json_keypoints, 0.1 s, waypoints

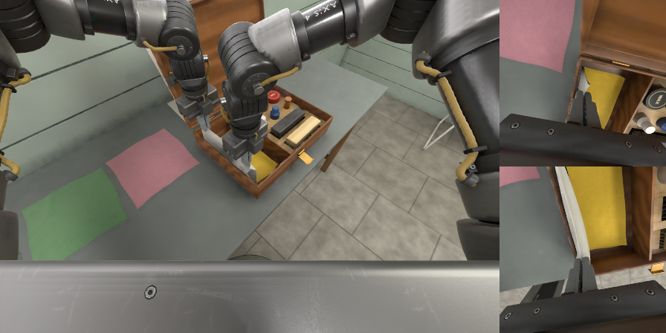R 427 10 144, -1 0 -100, 71 -70 0, 2. L 560 144 143, 0 0 -100, 71 -70 0, 2. Base. Head 0 57. Camera 120 0 585, 54 0 -84, 0 -100 0
{"right": {"points": [427.8, 10.3, 263.9, 419.2, 17.9, 143.9, 435.2, 2.1, 143.8]}, "left": {"points": [559.5, 144.1, 262.8, 567.6, 136.0, 142.9, 551.7, 151.7, 142.8]}, "base": [0.0, 0.0, 0.000], "head": [0.001, 0.999]}

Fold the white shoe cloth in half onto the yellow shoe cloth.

{"right": {"points": [427.6, 10.4, 262.3, 419.2, 18.0, 142.3, 434.5, 2.7, 142.2]}, "left": {"points": [559.2, 142.6, 262.1, 566.7, 135.7, 142.0, 551.1, 151.1, 142.2]}}
